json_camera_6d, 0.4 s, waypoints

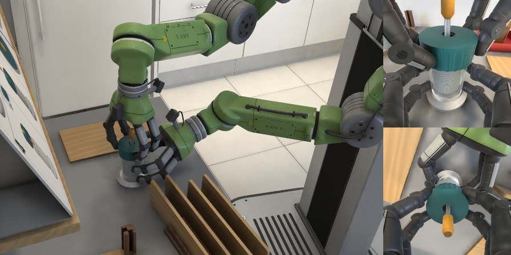R -130 41 1156, -8 77 63, 79 43 -43, 41, tips 19 -28 146, 18 29 146, -18 29 146, -18 -28 146. L -130 84 1193, -85 49 -21, -49 -57 66, 42, tips 18 29 146, 18 -29 146, -18 -30 146, -18 30 146. Camera 865, 6 -78 -63
{"right": {"position": [-0.130, 0.041, 1.156], "rotation": [0.606, -0.461, 0.648, 0.791, 0.433, -0.432], "gripper": 0.041, "thumb": [0.019, -0.028, 0.146], "index": [0.018, 0.029, 0.146], "middle": [-0.018, 0.029, 0.146], "ring": [-0.018, -0.028, 0.146]}, "left": {"position": [-0.130, 0.084, 1.193], "rotation": [-0.201, -0.662, -0.723, -0.494, -0.569, 0.658], "gripper": 0.042, "thumb": [0.018, 0.029, 0.146], "index": [0.018, -0.029, 0.146], "middle": [-0.018, -0.030, 0.146], "ring": [-0.018, 0.030, 0.146]}}

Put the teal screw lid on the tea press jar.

{"right": {"position": [-0.131, 0.042, 1.157], "rotation": [0.995, 0.092, 0.028, -0.036, 0.624, -0.781], "gripper": 0.026, "thumb": [0.018, -0.002, 0.136], "index": [0.022, -0.009, 0.129], "middle": [-0.014, -0.010, 0.129], "ring": [-0.014, 0.010, 0.129]}, "left": {"position": [-0.130, 0.083, 1.194], "rotation": [-0.196, -0.664, -0.721, -0.493, -0.569, 0.658], "gripper": 0.028, "thumb": [0.018, 0.002, 0.135], "index": [0.018, 0.008, 0.129], "middle": [-0.018, 0.009, 0.129], "ring": [-0.018, -0.009, 0.129]}}
